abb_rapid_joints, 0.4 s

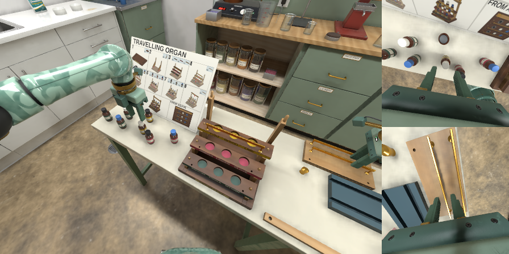R joints 45 82 -48 87 113 -93 -28, 416 -562 52, -2 1 -100, 85 -52 -2, 26. L joints 89 34 -81 81 116 -111 53, 576 204 109, 0 0 -100, -48 -88 0, 42. Torso joints 269. Base. Head 0 50. Camera 172 0 519, 64 0 -77, 0 -100 0
T_ROB_R: MoveAbsJ [45.3,82.4,-47.6,87.1,112.6,-93.3,-28.0], vmax, fine, tool0;
T_ROB_R: g_MoveTo 25.9;
T_ROB_L: MoveAbsJ [89.4,34.0,-81.4,81.0,116.5,-110.6,53.3], vmax, fine, tool0;
T_ROB_L: g_MoveTo 42.1;
Set_torso [268.9];
Set_base [0.0,0.0,0.0];
Set_head [0.0,49.9];

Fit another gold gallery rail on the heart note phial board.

T_ROB_R: MoveAbsJ [44.7,81.7,-47.8,86.4,111.7,-92.1,-28.6], vmax, fine, tool0;
Set_base [-0.1,-0.1,0.0];
